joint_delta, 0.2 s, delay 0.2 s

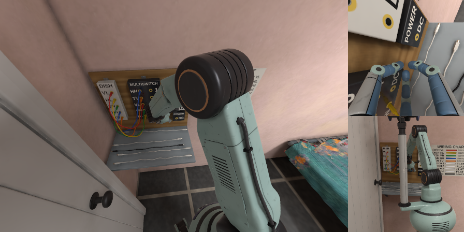R joints -12 22 112 100 -32 118, 572 -7 1015, 56 -39 -73, -57 46 -68, 13, tips 0 -14 147, 12 7 147, -13 7 147. Torso joints 288. Base. Head -25 43. Camera 46 175 1544, 66 -31 -69, -42 -91 0

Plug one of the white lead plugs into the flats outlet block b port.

R510643463354476679487t500505499i494497499m505498499 B500500500
